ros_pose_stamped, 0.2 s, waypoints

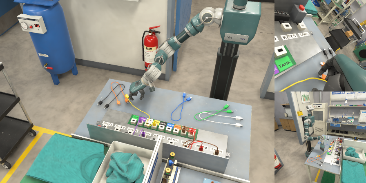R 508 -493 883, -9 -5 -100, 40 -92 1, 21, tips 15 22 124, 15 72 125, 7 44 74, -10 41 66, -22 39 59. Base. Camera 1566 -58 2003, -68 -27 -68, -33 94 -5
pose: {position: {x: 0.5081, y: -0.4926, z: 0.8829}, orientation: {x: 0.978, y: 0.204, z: -0.048, w: 0.014}}
gripper: {position: 0.0210}
thumb: {thumb_x: 0.0153, thumb_y: 0.0220, thumb_z: 0.1239}
index: {index_x: 0.0153, index_y: 0.0724, index_z: 0.1252}
middle: {middle_x: 0.0065, middle_y: 0.0435, middle_z: 0.0741}
ring: {ring_x: -0.0096, ring_y: 0.0408, ring_z: 0.0659}
little: {little_x: -0.0217, little_y: 0.0392, little_z: 0.0593}
base: {forward: 0.0000, left: 0.0000, turn_left: 0.000}

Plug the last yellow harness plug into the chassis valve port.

pose: {position: {x: 0.4851, y: -0.5280, z: 0.8781}, orientation: {x: 0.946, y: 0.255, z: -0.192, w: 0.058}}
gripper: {position: 0.0212}
thumb: {thumb_x: 0.0154, thumb_y: 0.0218, thumb_z: 0.1240}
middle: {middle_x: 0.0065, middle_y: 0.0435, middle_z: 0.0742}
ring: {ring_x: -0.0096, ring_y: 0.0408, ring_z: 0.0661}
little: {little_x: -0.0213, little_y: 0.0392, little_z: 0.0587}
base: {forward: 0.0000, left: 0.0001, turn_left: 0.000}
